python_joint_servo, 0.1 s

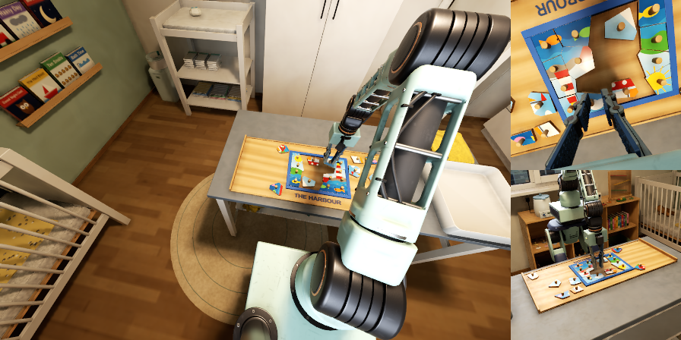R joints 9 46 0 97 0 37 -8, 547 -81 67, 1 1 -100, 2 100 1, 24. Torso joints 363. Base. Camera -10 149 727, 54 11 -83, 20 -98 0
arm.servo_j([0.163, 0.799, 0.005, 1.689, 0.005, 0.648, -0.143])
arm.gripper.move(0.024)
torso.move(0.363)
base.move(0.000, 0.000, 0.000)

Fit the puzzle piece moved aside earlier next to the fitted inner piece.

arm.servo_j([0.106, 0.717, -0.005, 1.853, 0.013, 0.576, -0.080])
